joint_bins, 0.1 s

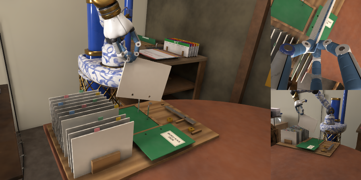R joints 56 36 39 74 3 86 -22, 508 -170 360, 1 45 -89, 100 0 1, 1, tips 0 -11 147, 7 5 145, -4 4 145. Torso joints 549. Base. Camera 1071 -517 524, -77 51 -39, 53 84 6

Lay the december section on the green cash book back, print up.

128 127 128 129 129 128 129 1 128 128 128 128 128 128 128 128 128 128 128 128 128
